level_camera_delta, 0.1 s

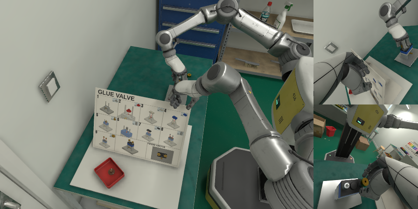R 126 803 836, -1 100 -1, 63 0 -78, 33, tips 15 26 134, 25 76 135, 6 75 135, -11 44 65. L 116 646 547, 0 100 -1, 86 0 -52, 24, tips 15 -30 134, 25 -71 135, 6 -71 135, -11 -72 131. Base. Camera 963, 2 77 64, 100 -2 0

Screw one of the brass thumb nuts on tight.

R501500498501445500499t500500500i500499500m500500500r500499506 L500500499500500500499t500500500i500500500r500501500
